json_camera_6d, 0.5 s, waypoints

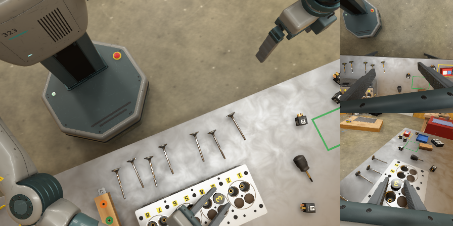R 137 243 860, 59 -39 71, 66 74 -14, 46. L 272 -170 725, 0 21 98, 83 -54 12, 128. Base. Camera 1872, 0 -21 -98
{"right": {"position": [0.137, 0.243, 0.860], "rotation": [0.463, -0.552, -0.693, 0.662, 0.735, -0.144], "gripper": 0.046}, "left": {"position": [0.272, -0.170, 0.725], "rotation": [-0.553, -0.816, 0.170, 0.833, -0.540, 0.118], "gripper": 0.128}, "base": [0.000, 0.000, 0.000]}

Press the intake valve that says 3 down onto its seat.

{"right": {"position": [0.137, 0.240, 0.846], "rotation": [0.463, -0.553, -0.693, 0.662, 0.735, -0.145], "gripper": 0.046}, "left": {"position": [0.272, -0.170, 0.725], "rotation": [-0.553, -0.816, 0.170, 0.833, -0.540, 0.118], "gripper": 0.128}, "base": [0.000, 0.000, 0.000]}
